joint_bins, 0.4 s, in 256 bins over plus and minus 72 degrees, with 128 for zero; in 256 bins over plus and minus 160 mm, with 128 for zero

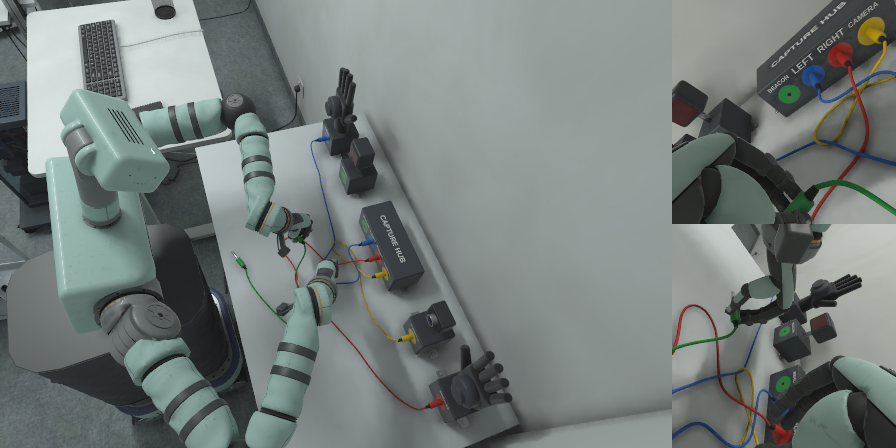R joints 57 90 -32 127 105 -55 3, 498 -219 942, 30 -1 -95, 46 88 13, 23, tips 13 22 104, 18 57 105, 3 57 105. L joints 108 25 -79 104 106 -125 161, 480 -53 882, -4 -1 -100, -95 -30 4, 8, tips 13 -27 104, 19 -49 105, 4 -48 106. Torso joints 150. Base. Camera 296 -548 1872, 25 44 -86, 92 -37 8

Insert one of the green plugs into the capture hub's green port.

128 128 128 129 128 128 128 71 128 128 128 128 128 128 128 128 128 128 128 128 128 128 128 129 0 128 128 128 128 128 128 128 128 128 128 142 143 123
